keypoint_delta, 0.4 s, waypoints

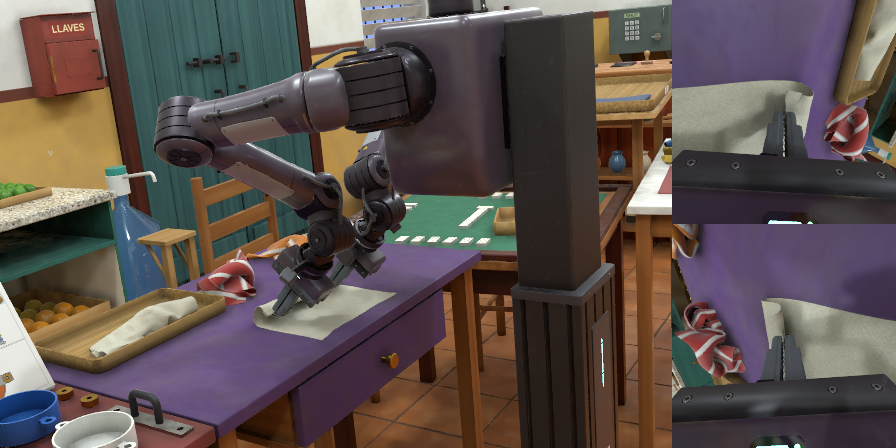R -56 511 1588, -54 74 39, 60 67 -43, 2. L -161 509 1444, -55 74 40, -60 -68 42, 2. Base. Camera 1341, -3 24 97, 99 11 0

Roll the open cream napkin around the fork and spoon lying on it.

R500500500492493505507509495 L499500500493492504508508494 B500500500
